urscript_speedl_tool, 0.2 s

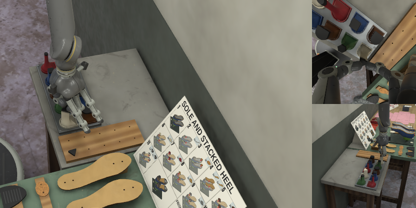R -148 1337 1152, 0 100 -1, 79 0 -62, 7, tips 0 -17 158, 30 125 157, 0 13 160, -30 122 159. Base. Camera 1437, 9 74 67, 99 -12 0

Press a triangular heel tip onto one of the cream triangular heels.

speedl(in_tool([0.000, 0.001, 0.022, 0.00, 0.00, 0.00]), a=5)
rq_move(255)
set_thumb([0.000, 0.000, -0.006])
set_index([0.000, -0.007, 0.006])
set_middle([0.000, -0.018, -0.010])
set_ring([0.000, -0.008, 0.006])
set_base([0.000, 0.000, 0.00])
